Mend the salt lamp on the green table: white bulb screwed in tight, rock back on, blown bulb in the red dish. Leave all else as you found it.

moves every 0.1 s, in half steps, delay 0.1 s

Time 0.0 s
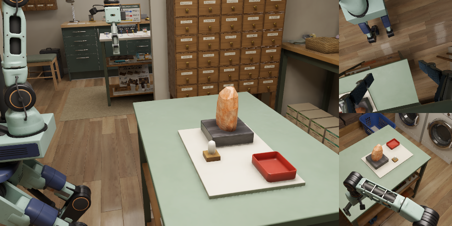C522 R437556572500600499483501599138e363496527

hold
B502498500
B506494500
B512488500
B518482500
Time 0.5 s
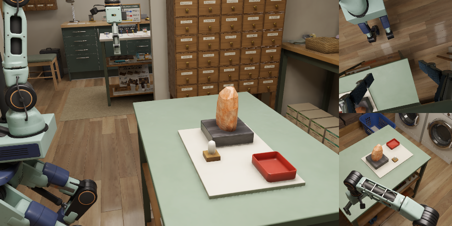C522 R439556571501600499483501599138e364496527

B524476500
B528472500
B532469501
B534467501
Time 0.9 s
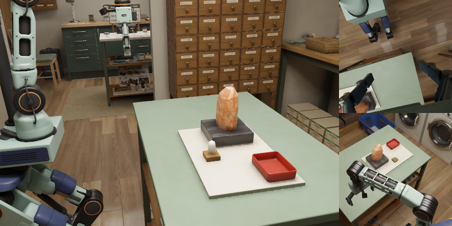C522 R452556562501600499483501599138e376496519

B534465500
B535464500
B534466500
B532469500
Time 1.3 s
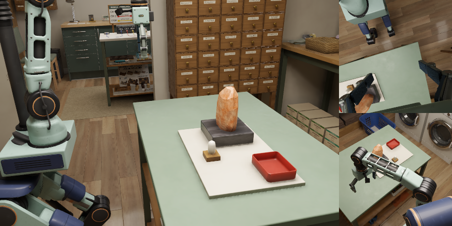C522 R469556550500600500483501599138e393496506

B528471500
B524476501
B520480501
B514486500
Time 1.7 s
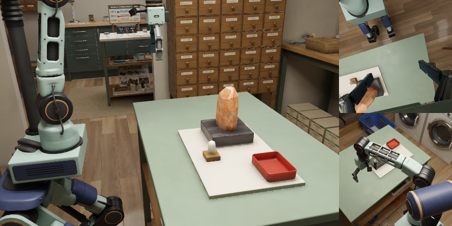C522 R483556540500600500483500598138e408496496

B507492500
hold
hold
hold
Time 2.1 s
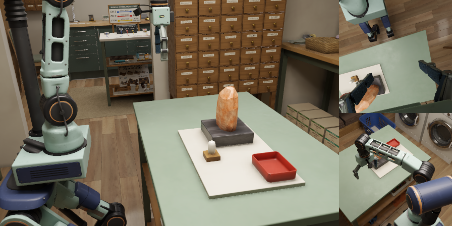C522 R486556538500600500483500598138e412496493

hold
R527500478500520500494
R554500456500542500485
R574500439502556501500
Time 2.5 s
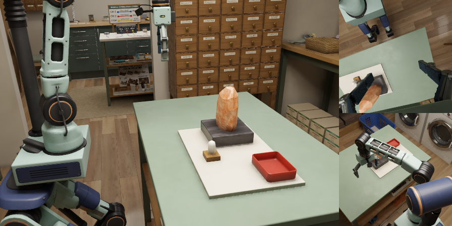C522 R490556535501600499493501600134e413496493

R580500436500562500485
R586498430500566500500
R584500430500564500488
R586500428499564498500
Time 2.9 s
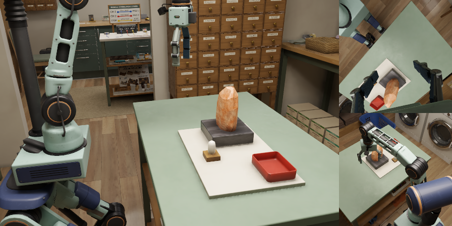C522 R508555521500600500539500592112e424498495

R584500430498564499488
R584500430498564501500
R584502430500564500492
R582510431499566498500
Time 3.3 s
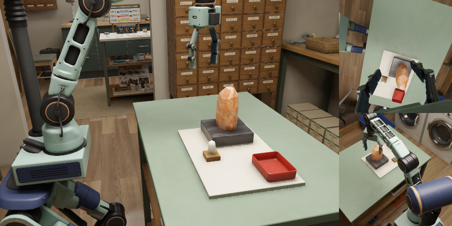C522 R526555506499600500578501562095e440504496

R578518436499564498500
R564524448499552498500
R544522465499536498500
R522512481499520498500
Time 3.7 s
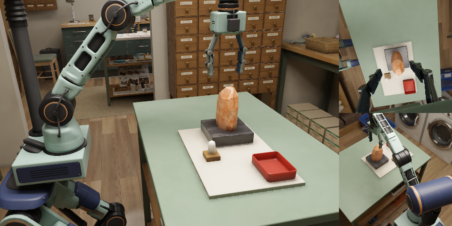C522 R541559493499600500597500524092e457515494

R509504493
hold
hold
R500500500500500500500
hold
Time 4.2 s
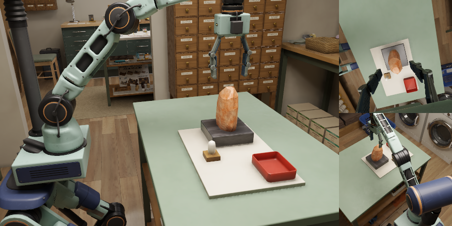C522 R543560491500600500598500518092e460517493

hold
R498524492500500500494
R494552485500500500485
R495576489
R499584496500500500495
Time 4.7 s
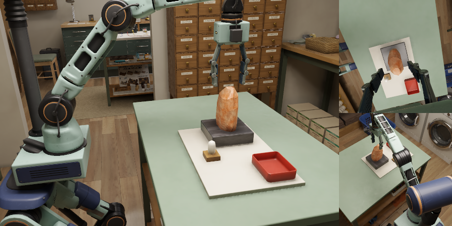C522 R542568489500600500598500518077e457515493

R500578500
R500556500500500500470
R500530500
hold
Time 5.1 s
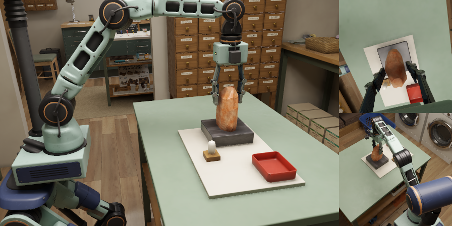C522 R542582489499600500598501518065e456514494

R500500500499502498500
hold
hold
hold
hold
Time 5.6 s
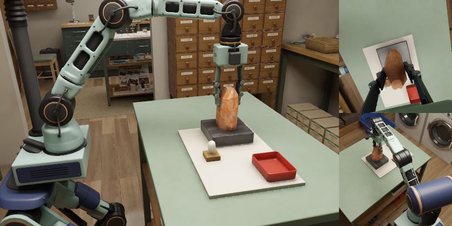C522 R543583489500600500598500517056e455514494

R498474501
R498448501
R502414499
R499396502
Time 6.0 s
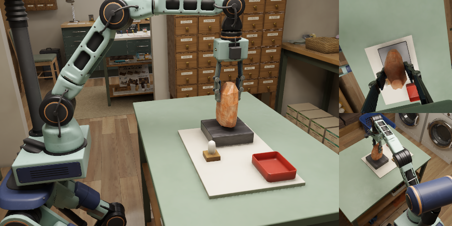C522 R542577489499600500598501517056e455514494

R497402519
R491420542
R486456575500498500500
R480486599
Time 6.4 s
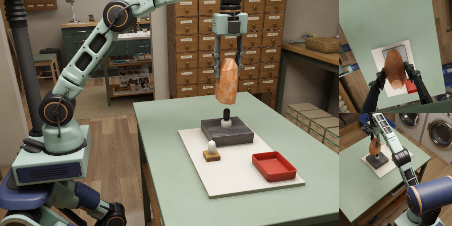C522 R541559495500600500598500517056e458516494

R478502612
R479506608
R480522597
R482546584
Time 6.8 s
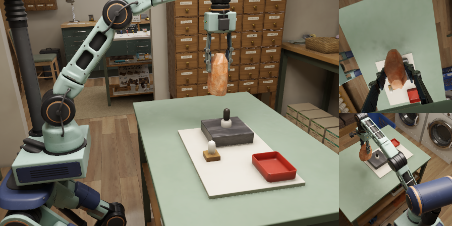C522 R537561519500600500598500518056e455515503

R487572558
R492588529
R496594507
R496590501
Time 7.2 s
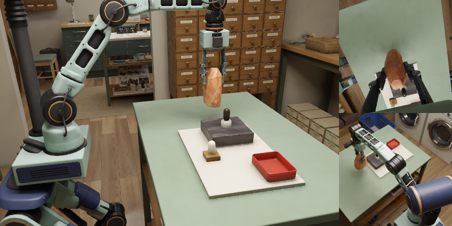C522 R535579530500600500598500518056e450513509

R498568499
R498544499
R499526498
R499520498
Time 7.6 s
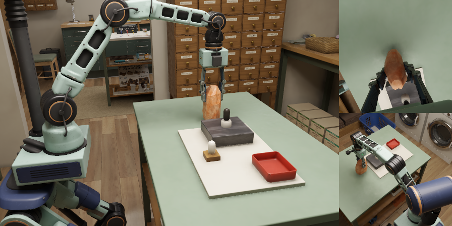C522 R535595530500600500598500518056e451514509

R498508501
R498498501
hold
hold
R498504501500502500524
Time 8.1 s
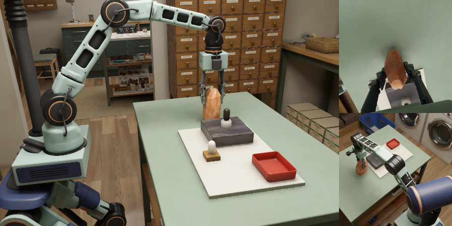C522 R535597530500600500598500518056e451514510

R498502501
hold
R501494498500500500513
R501470489
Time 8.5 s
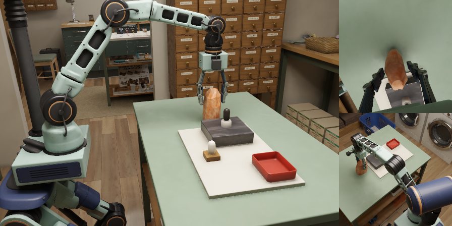C522 R535597530500600500598500518080e451514510

R504442478500500500496
R506424463
R509424452500506500493
R510448454500532500500
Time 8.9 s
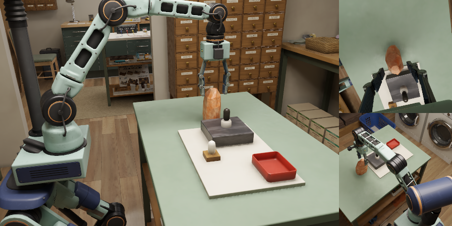C522 R536584524500600500599500517074e450513507

R507476460501562502489
R509492458499580502500
R509498450498590501487
R509504445500594500500
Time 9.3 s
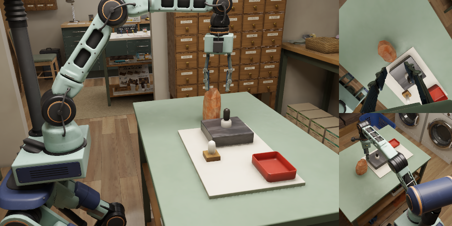C522 R538578514500600500595500470058e451513505

R511508443500596500491
R512510440498596501500
R511510443498596501500
R511512443500592500500
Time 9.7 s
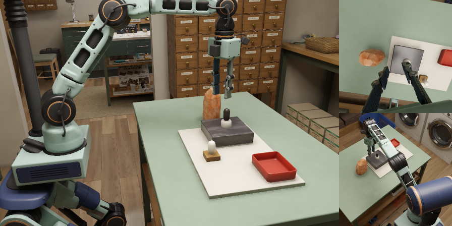C522 R540580502500600500551500414045e453514504

R510514447500586500500
R508512456498570501500e510510507
R504508472498548501500e513518530
R502504487500526500500e510520535
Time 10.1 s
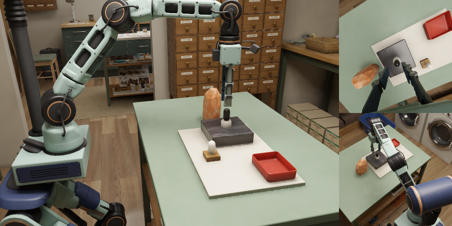C522 R542583491500600500496500400045e455516504

R501500496499510498500
hold
hold
hold
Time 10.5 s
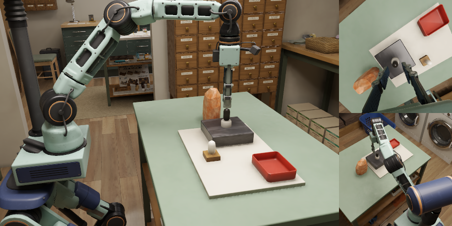C522 R542583490500600500487500401045e456518509

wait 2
R500530500500500500491
R501560502500500500489
R501568502
R500554500500500500475
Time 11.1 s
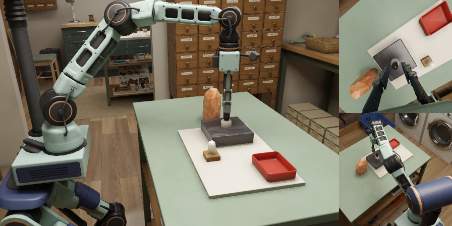C522 R542589490500600500487500401038e457518510

R500530500
hold
hold
hold
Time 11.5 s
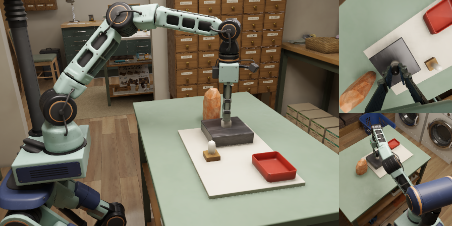C522 R542597491500600500487500401022e457519511

hold
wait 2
R499502498498454501500
R499502498498408501500
R499502498500388500500
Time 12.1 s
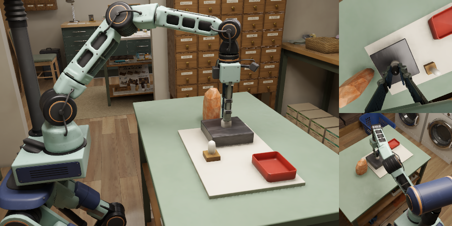C522 R542597491500600500510500400022e457519510

R500502500500386500500
R500502500500386500500
R500502500500388500500
R498502501500388500500
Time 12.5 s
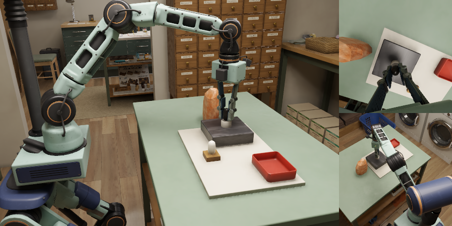C522 R542596490500600500580500441022e457517505

R498502501500386500500
R498502501500386500500
R498502501500388500500
R498502501500386500500
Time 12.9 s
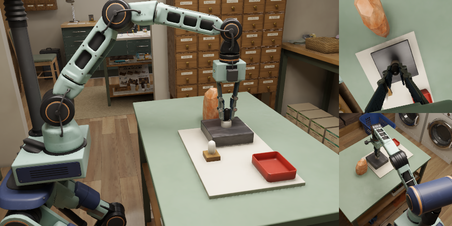C522 R542596490500600500598500520022e456515500

R496502501502388499500
R496502501502386499500
R496502501500388500500
R496502501501388502500
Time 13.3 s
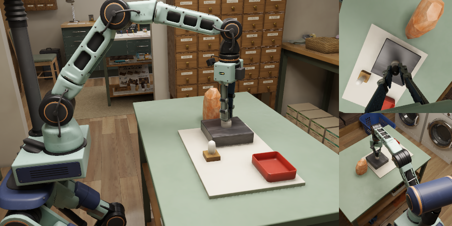C522 R543596491501600500551500586022e456514495

R496502501501386502500
R496502499501388502500
R496502499501388502500
R496502499500390500500
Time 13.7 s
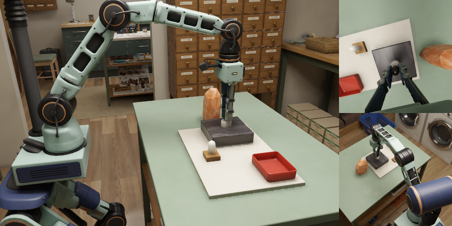C522 R543596491501600500470500595022e456514491

R496502499500388500500e499500488
R496502499501388502500
R496502499498386501500
R496502499500388500500
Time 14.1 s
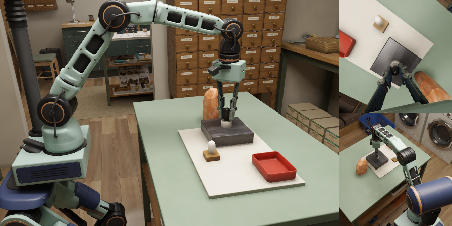C522 R543596491500600500409500542022e456514487

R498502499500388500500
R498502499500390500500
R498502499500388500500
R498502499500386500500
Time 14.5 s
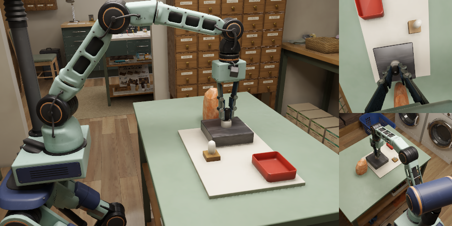C522 R542596491500600500408500460022e456514483

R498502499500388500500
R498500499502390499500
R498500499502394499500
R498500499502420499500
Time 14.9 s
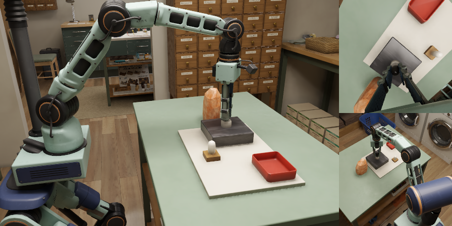C522 R542596491500600500468500405022e457515479

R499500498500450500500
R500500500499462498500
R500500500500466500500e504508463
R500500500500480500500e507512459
